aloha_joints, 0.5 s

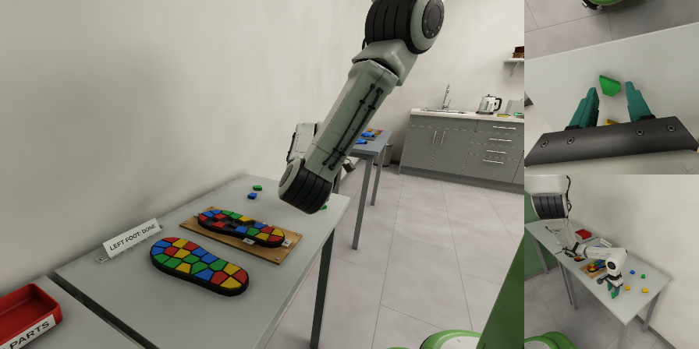R joints -53 33 120 126 -29 -106 -72, 477 -199 42, 0 1 -100, 14 99 1, 45. Torso joints 530. Base. Camera 361 640 414, 35 -88 -33, -92 -38 3
[-0.928, 0.571, 2.098, 2.196, -0.506, -1.853, -1.253, 0.47, 0.530, 0.000, 0.000, 0.000]

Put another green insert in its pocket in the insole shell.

[-0.940, 0.582, 2.127, 2.164, -0.500, -1.799, -1.246, 0.47, 0.530, 0.000, 0.000, 0.000]
